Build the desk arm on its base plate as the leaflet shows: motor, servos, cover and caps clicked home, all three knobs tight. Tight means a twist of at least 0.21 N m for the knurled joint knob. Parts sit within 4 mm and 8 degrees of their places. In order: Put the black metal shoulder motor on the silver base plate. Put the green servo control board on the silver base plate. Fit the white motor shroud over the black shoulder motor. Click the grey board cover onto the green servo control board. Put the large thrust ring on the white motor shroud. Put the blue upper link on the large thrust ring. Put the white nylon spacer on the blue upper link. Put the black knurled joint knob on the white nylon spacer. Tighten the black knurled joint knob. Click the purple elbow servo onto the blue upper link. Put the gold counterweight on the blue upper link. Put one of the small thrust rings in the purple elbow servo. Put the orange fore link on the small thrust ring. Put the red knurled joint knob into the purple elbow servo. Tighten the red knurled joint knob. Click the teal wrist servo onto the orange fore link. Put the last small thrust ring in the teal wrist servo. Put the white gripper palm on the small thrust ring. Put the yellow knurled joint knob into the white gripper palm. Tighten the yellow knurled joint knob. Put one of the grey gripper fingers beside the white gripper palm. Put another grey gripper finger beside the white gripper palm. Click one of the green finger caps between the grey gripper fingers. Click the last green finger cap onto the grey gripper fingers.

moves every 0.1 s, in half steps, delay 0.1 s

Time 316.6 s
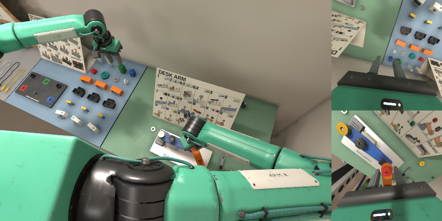C564 R507706301501600500589499546040e575613251 L419665392499600500404499530037e334595358

hold
R498498498500500500496
hold
R498498498500500500496
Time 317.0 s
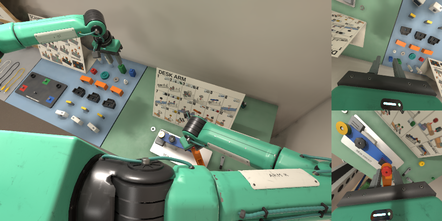C564 R507706301500600500589500546032e575613251 L419665392499600500404499530037e334595358

hold
R498498498502500500496
hold
R498498498500500500496
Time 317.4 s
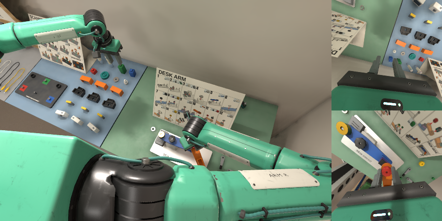C564 R507706301500600500589500546027e575613251 L419665392499600500404499530037e334595358

hold
R498498498500512500500
R498498498500534500500
R498498498500550500500
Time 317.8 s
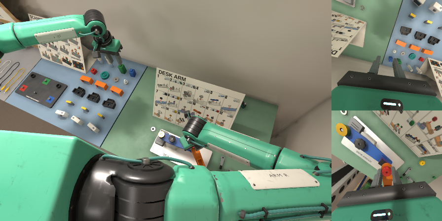C564 R507706301500600500593500537027e575613250 L419665392499600500404499530037e334595358

R498498498500556500500
R498498498500556500500
R498498498500556500500
R498498498500558500500e498502504
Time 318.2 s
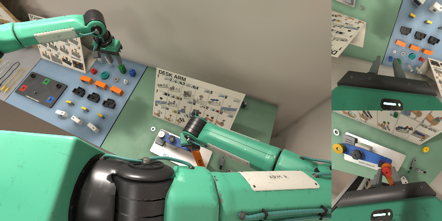C564 R507706301500600500600500499028e575614249 L419665392499600500404499530037e334595358

R498498498500558498506
R498498498500556498500
R498498498500556500500
R498498498500558500500
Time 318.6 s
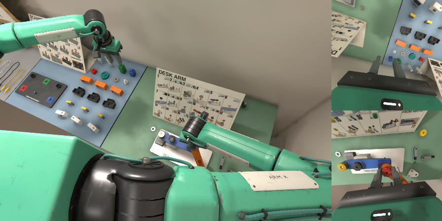C564 R507706301501600500591499459029e575614249 L419665392499600500404499530037e334595358

R498498498500556500500
R498498498500554500500
R496498498500554500506
R498498498500556500500
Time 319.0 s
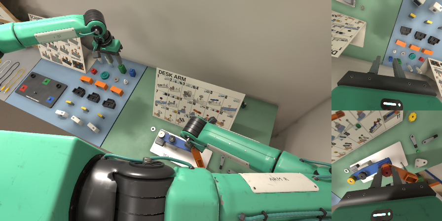C564 R507706301501600500569499428028e574615248 L419665392499600500404499530037e334595358

R496498498500558500500
R496498500500558500506
R496498500500556500500
R496498500502556500500
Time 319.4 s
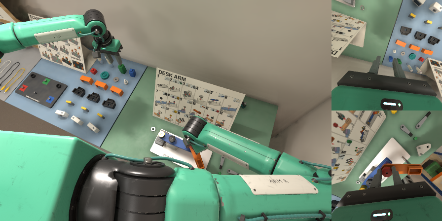C564 R507706300501600499534499406029e574616247 L419665392499600500404499530037e334595358

R494498500502556500500
R494498500500556500506e500502504
R496498500500554502506
R498498502502544502500
